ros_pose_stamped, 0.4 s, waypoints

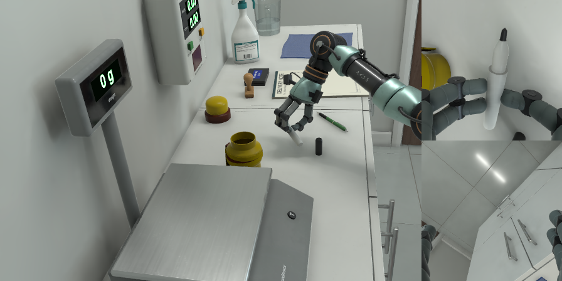R 657 -237 144, 0 0 -100, 0 100 0, 126, tips 0 -75 146, 12 74 147, -12 74 147. L 587 461 48, 10 49 -87, 10 -87 -48, 12, tips 0 17 129, 12 -12 131, -12 -12 130. Camera -214 1089 653, 77 -38 -52, -51 -85 -12
right_pose: {position: {x: 0.6567, y: -0.2372, z: 0.1442}, orientation: {x: 0.000, y: -1.000, z: 0.001, w: 0.001}}
right_gripper: {position: 0.1261}
right_thumb: {thumb_x: 0.0000, thumb_y: -0.0749, thumb_z: 0.1456}
right_index: {index_x: 0.0115, index_y: 0.0736, index_z: 0.1467}
right_middle: {middle_x: -0.0115, middle_y: 0.0736, middle_z: 0.1467}
left_pose: {position: {x: 0.5866, y: 0.4611, z: 0.0482}, orientation: {x: -0.965, y: -0.038, z: -0.062, w: 0.251}}
left_gripper: {position: 0.0122}
left_thumb: {thumb_x: 0.0000, thumb_y: 0.0173, thumb_z: 0.1294}
left_index: {index_x: 0.0115, index_y: -0.0117, index_z: 0.1310}
left_middle: {middle_x: -0.0115, middle_y: -0.0123, middle_z: 0.1303}

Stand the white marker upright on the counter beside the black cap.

right_pose: {position: {x: 0.6566, y: -0.2372, z: 0.1443}, orientation: {x: 0.000, y: -1.000, z: 0.001, w: 0.001}}
left_pose: {position: {x: 0.5848, y: 0.4614, z: 0.0645}, orientation: {x: -0.907, y: -0.134, z: -0.251, w: 0.309}}
left_gripper: {position: 0.0000}
left_thumb: {thumb_x: 0.0000, thumb_y: 0.0150, thumb_z: 0.1280}
left_index: {index_x: 0.0115, index_y: -0.0086, index_z: 0.1297}
left_middle: {middle_x: -0.0115, middle_y: -0.0105, middle_z: 0.1295}
